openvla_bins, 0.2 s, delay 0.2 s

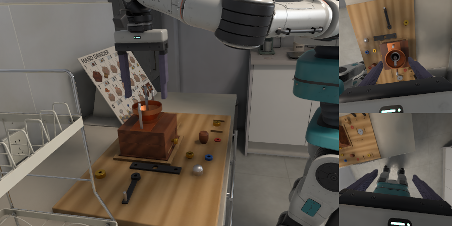R 305 -333 948, 5 92 38, 58 -34 74, 128. L -64 -54 724, 5 92 38, -97 -5 26, 93. Base. Camera 415, -5 -92 -38

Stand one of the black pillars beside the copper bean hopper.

128 128 128 128 128 128 255 126 116 138 128 128 129 105 128 128 128
